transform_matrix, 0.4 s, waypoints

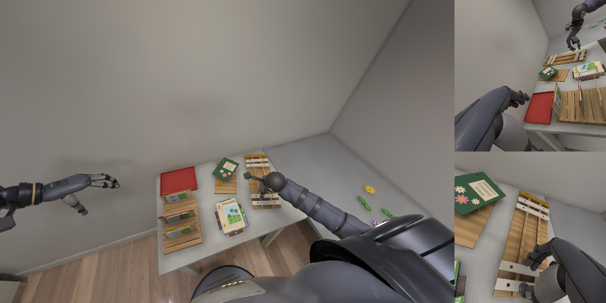R 407 -296 92, -14 14 -98, 80 -57 -19, 28, tips 15 26 124, 24 69 125, 6 68 125, -10 40 66, -21 39 60. L 485 315 281, 0 -24 -97, -51 84 -21, 96, tips 15 12 123, 21 -106 124, 4 -106 125, -13 -107 122, -28 -104 102. Base. Camera 126 -24 772, 64 -21 -74, -31 -95 0
right matrix: 0.584 0.800 -0.141 0.407 0.811 -0.568 0.137 -0.296 0.029 -0.195 -0.980 0.092; gripper: 0.028; thumb: 0.015 0.026 0.124; index: 0.024 0.069 0.125; middle: 0.006 0.068 0.125; ring: -0.010 0.040 0.066; little: -0.021 0.039 0.060
left matrix: -0.863 -0.505 0.001 0.485 -0.490 0.837 -0.245 0.315 0.123 -0.212 -0.970 0.281; gripper: 0.096; thumb: 0.015 0.012 0.123; index: 0.021 -0.106 0.124; middle: 0.004 -0.106 0.125; ring: -0.013 -0.107 0.122; little: -0.028 -0.104 0.102
base: 0.000 0.000 0.000

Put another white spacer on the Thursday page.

right matrix: 0.318 0.948 -0.006 0.418 0.948 -0.318 0.006 -0.326 0.004 -0.008 -1.000 0.067; thumb: 0.015 0.025 0.124
left matrix: -0.857 -0.515 0.006 0.484 -0.501 0.831 -0.241 0.314 0.119 -0.210 -0.971 0.281
base: 0.000 0.000 0.001
